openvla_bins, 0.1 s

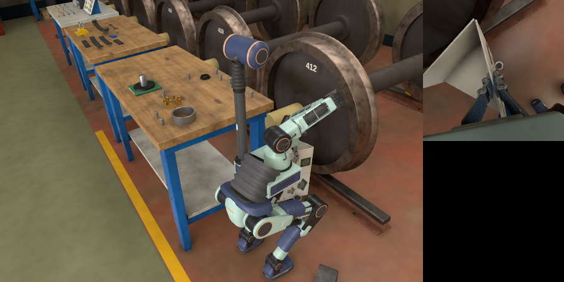R 535 96 2192, 33 73 60, 24 55 -80, 3. Base. Camera 1730, -9 -83 -55

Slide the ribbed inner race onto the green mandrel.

128 129 126 126 128 129 0 128 128 128
